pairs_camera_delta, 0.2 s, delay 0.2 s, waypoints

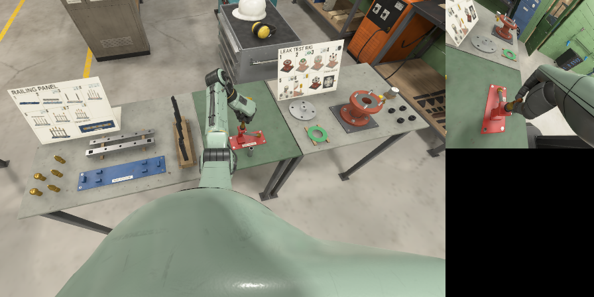R 101 -139 943, 0 51 86, 98 17 -10, 0, tips 18 43 148, 22 68 150, 8 55 76, -13 52 67. Base. Camera 1791, 0 -52 -86

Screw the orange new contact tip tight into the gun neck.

position x=+0 y=-1 z=+0 rotation rx=-1.0 ry=+7.0 rz=+11.5 thumb thumb_x=+5 thumb_y=+16 thumb_z=-5 index index_x=+2 index_y=-16 index_z=-6 middle middle_x=+0 middle_y=-1 middle_z=+0 ring ring_x=+0 ring_y=+0 ring_z=+0 | base forward=-1 left=+0 turn_left=+0.0
